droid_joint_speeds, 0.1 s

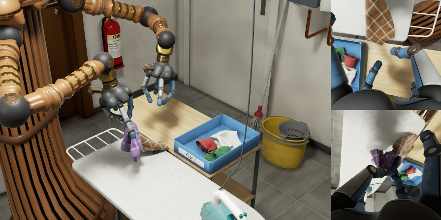R joints 57 80 -97 137 70 -82 36, 518 -150 1110, 16 15 -98, 71 67 22, 0, tips 0 6 171, 115 0 177, 11 16 183, -116 0 177. L joints 60 68 -95 121 81 -79 85, 552 128 1062, -4 -38 -93, -91 -37 19, 39, tips 0 30 179, 139 0 161, 0 -29 178, -140 0 160. Torso joints 483. Base. Camera 1269 -1575 2124, -32 80 -52, 93 36 -2

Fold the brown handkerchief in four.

[0.01, 0.17, 0.34, 0.02, 0.36, -0.06, 0.00, 1.00, 0.000, 0.000, 0.000, 0.000, 0.000, 0.000, 0.000, 0.000, 0.000, 0.000, 0.000, 0.000, 0.25, -0.12, 0.01, 0.06, 0.01, 0.24, -0.60, 0.80, 0.000, 0.000, 0.000, 0.000, 0.000, 0.000, 0.000, 0.000, 0.000, 0.000, 0.000, 0.000, -0.009, 0.000, 0.000, 0.00]
